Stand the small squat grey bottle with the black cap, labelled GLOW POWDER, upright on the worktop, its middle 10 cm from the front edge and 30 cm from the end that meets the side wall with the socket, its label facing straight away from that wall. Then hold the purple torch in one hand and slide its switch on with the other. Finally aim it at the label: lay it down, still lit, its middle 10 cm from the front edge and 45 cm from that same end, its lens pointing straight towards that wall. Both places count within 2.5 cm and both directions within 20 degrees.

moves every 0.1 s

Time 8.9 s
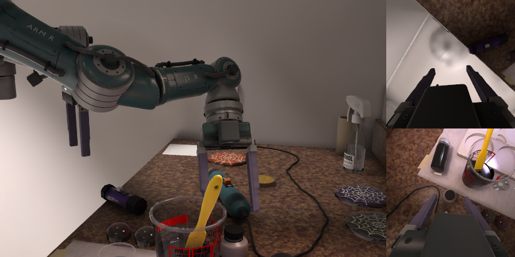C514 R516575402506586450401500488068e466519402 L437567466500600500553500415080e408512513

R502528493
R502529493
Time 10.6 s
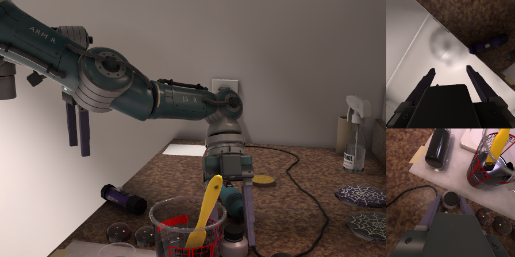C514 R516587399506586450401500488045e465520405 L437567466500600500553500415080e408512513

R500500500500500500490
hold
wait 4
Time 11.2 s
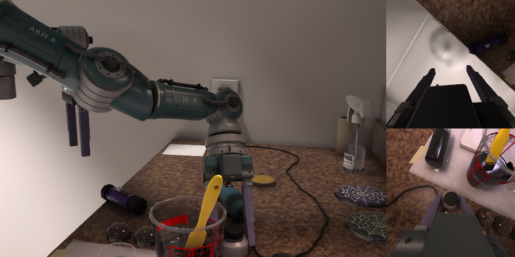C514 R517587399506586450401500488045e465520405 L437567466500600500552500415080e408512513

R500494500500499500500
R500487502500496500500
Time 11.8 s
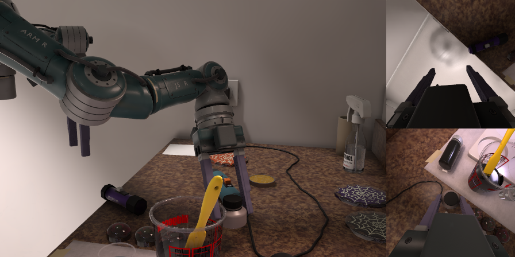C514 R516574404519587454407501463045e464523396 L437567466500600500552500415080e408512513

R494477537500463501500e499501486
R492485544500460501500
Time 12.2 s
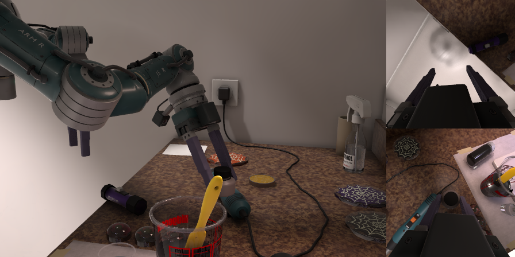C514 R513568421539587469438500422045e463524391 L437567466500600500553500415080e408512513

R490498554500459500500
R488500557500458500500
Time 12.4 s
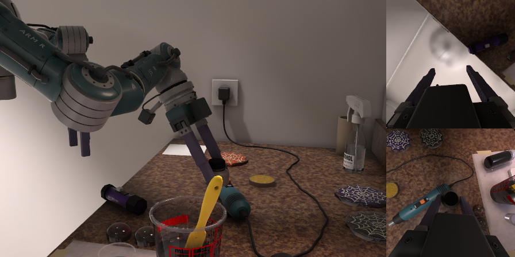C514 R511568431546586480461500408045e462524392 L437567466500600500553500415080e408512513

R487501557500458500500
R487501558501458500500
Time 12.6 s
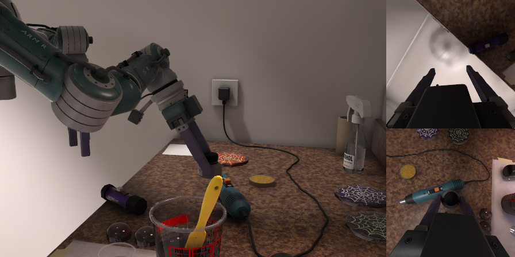C514 R509568442550586493488499401045e462525393 L437567466500600500553500415080e408512513

R486501557501459500500e503496507
R486501557501459500500
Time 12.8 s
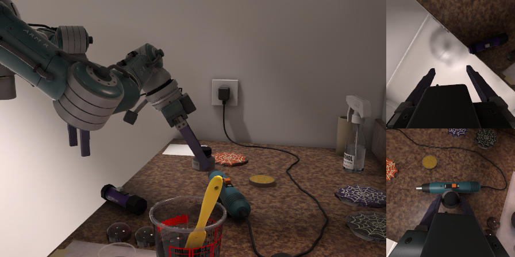C514 R506569453550586507515500401045e463524395 L437567466500600500552500415080e408512513

R485501556500459501500
R484502557500458501500
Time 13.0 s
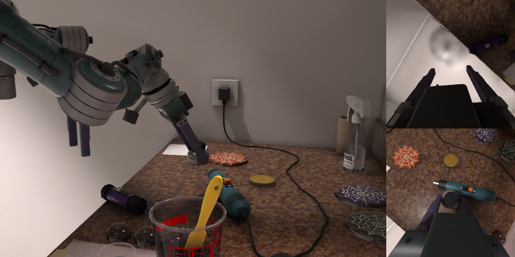C514 R503569464545587520542499409045e463523397 L437567466500600500552500415080e408512513

R483504558501458500500
R482507559501459500500
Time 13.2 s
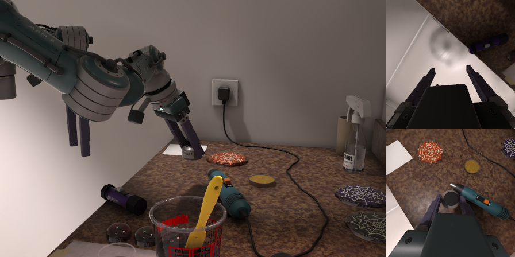C514 R501569472540587529560499420045e464522401 L437567466500600500553500415080e408512513

R481512560501460500500
R481517559501461500500
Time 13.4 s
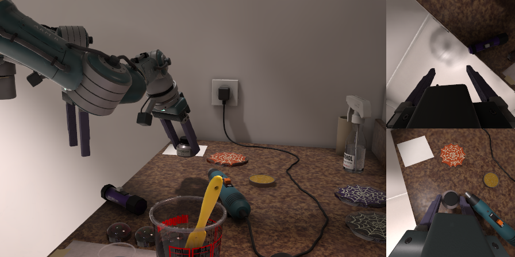C514 R496572487528587541583500444045e464522407 L437567466500600500553500415080e408512513

R483522552501466500500
R486523542501472500500
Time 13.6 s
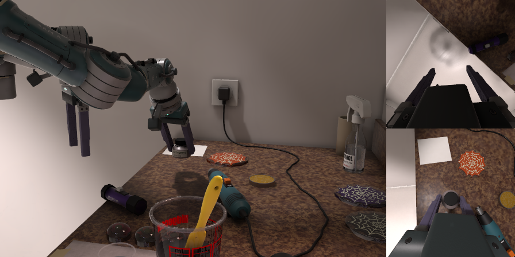C514 R493577496518587547593500464045e462520415 L437567466500600500552500415080e408512513

R490520528500481500500
R494515517500489500500
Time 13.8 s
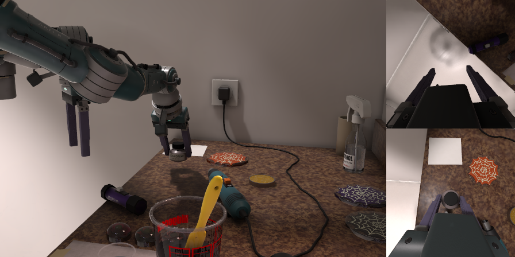C514 R491580502512587548597500475045e460519422 L437567466500600500553500415080e408512513

R498509507
hold
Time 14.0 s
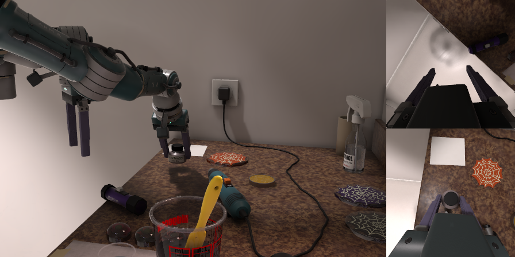C514 R490582503511587549597500477045e458519425 L437567466500600500552500415080e408512513

hold
hold
R500503500
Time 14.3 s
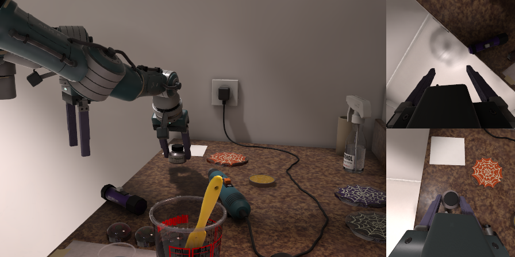C514 R490582503511587549597500477045e458519425 L437567466500600500552500415080e408512513

R500507500
R500512500
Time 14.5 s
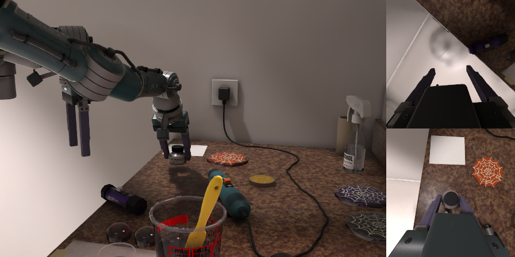C514 R491583503511587549597500477045e458519426 L437567466500600500552500415080e408512513

R500514500
R500511500
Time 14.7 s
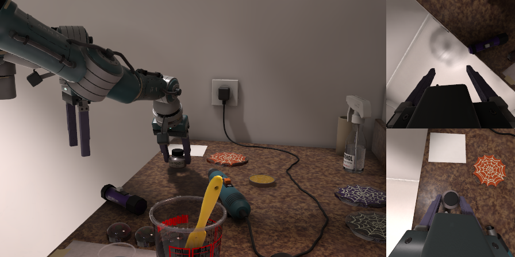C514 R490585503511587549597500477045e457520427 L437567466500600500553500415080e408512513

R500507500500500500522
R501503500
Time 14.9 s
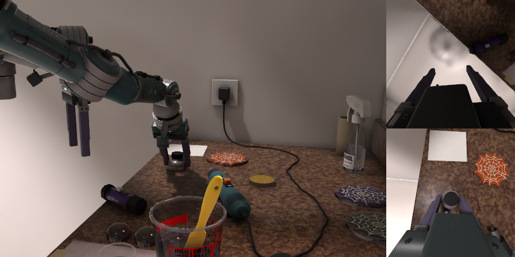C514 R490587503511587549597500477045e456520428 L437567466500600500553500415080e408512513

hold
hold
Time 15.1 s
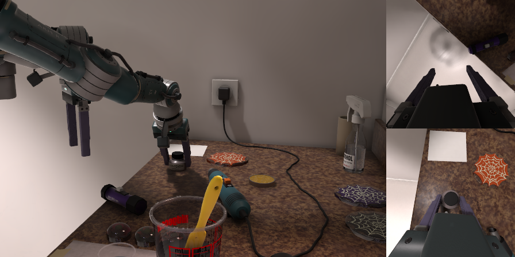C514 R491587503511586549597500477045e456520428 L437567466500600500552500415080e408512513

hold
hold
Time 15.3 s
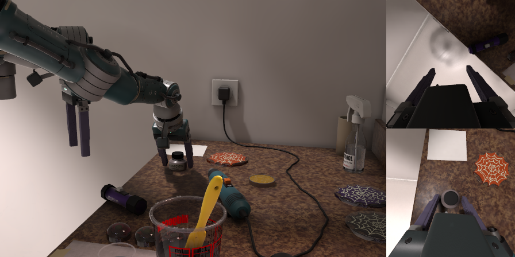C514 R491588503511587549597500477057e456520428 L437567466500600500552500415080e408512513

hold
hold
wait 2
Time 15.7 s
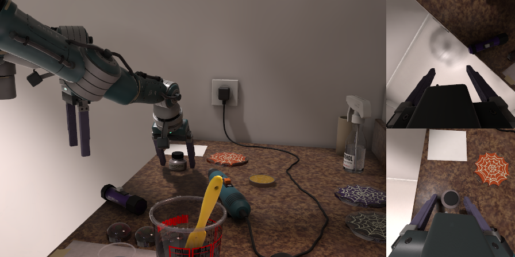C514 R491588503511587549597500477067e456520428 L437567466500600500552500415080e408512513

R500494498
R499487495
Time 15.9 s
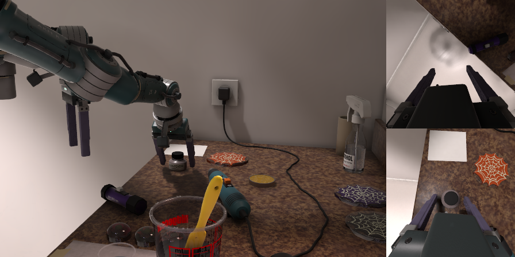C514 R490586502511587549597500477067e456520428 L437567466500600500552500415080e408512513

R498477489499503500500
R496472482498508501500
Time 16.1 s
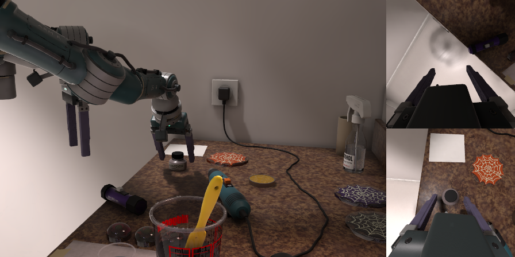C514 R490583501512587548597500476067e459520423 L437567466500600500553500415080e408512513

R494472472496517502500
R493478464494525503485e512501469
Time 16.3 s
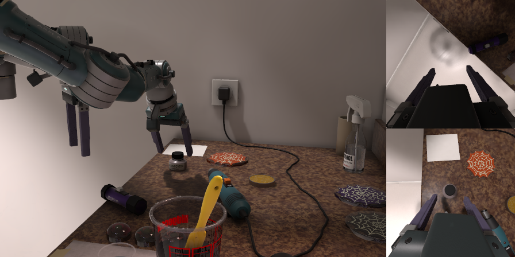C514 R489576494517588544593501463067e461521417 L437567466500600500552500415080e408512513

R491487459493532505500e507502476
R491493457493537506500
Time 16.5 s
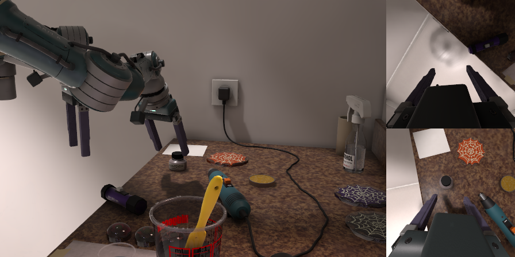C514 R487574487523591536583501444062e463521412 L437567466500600500552500415080e408512513

R490498457493540507500
R490500458493540508500
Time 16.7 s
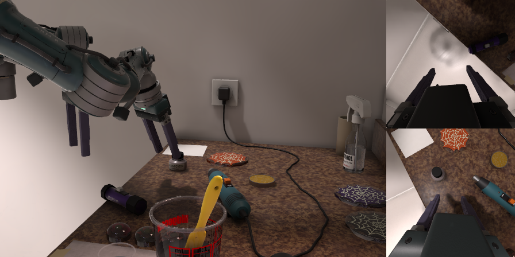C514 R485573478527593525565502424052e463522409 L437567466500600500553500415080e408512513

R490501460493540509500
R489501460494540510500
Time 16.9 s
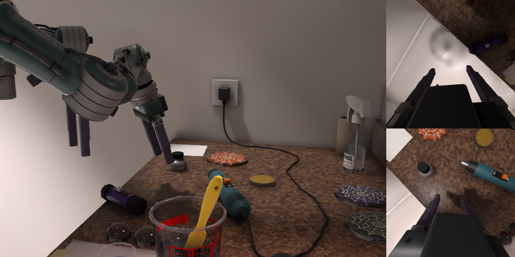C514 R483573471526595515543502410052e462524407 L437567466500600500553500415080e408512513

R488501462496540510500
R488501462497540510500
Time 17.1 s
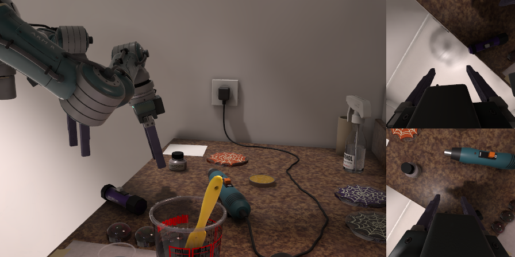C514 R482573465524597508525502403052e461525406 L437567466500600500553500415080e408512513

R488502462498540510500e497507486
R487502463500539510500e502501480
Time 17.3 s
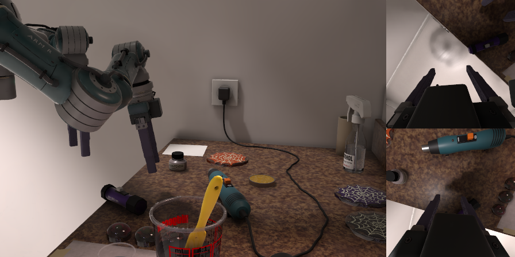C514 R479574458519598502499502400052e460527404 L437567466500600500552500415080e408512513

R487502462501539510500e505495472
R486503463502539510500e506491466
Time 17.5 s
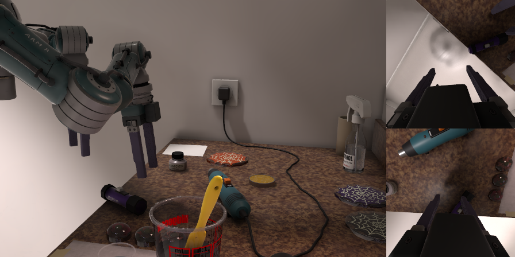C514 R476574449511599498467502406052e461527398 L437567466500600500552500415080e408512513

R487504464503536509500e505489463
R488505468503531508500e500493464
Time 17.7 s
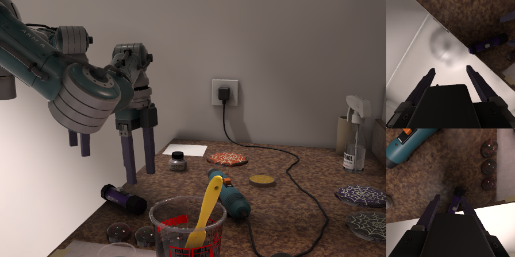C514 R474575442505600498446501416052e462525391 L437567466500600500552500415080e408512513

R491504475502522506500e497497472
R494503484501515504500
